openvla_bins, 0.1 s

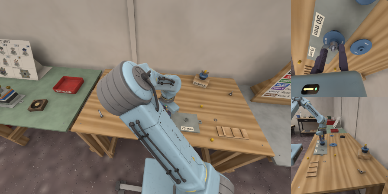R 112 68 697, 0 66 75, -57 -62 54, 32. Base. Camera 653, 0 -66 -76

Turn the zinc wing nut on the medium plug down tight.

129 127 128 128 139 140 113 128 128 128
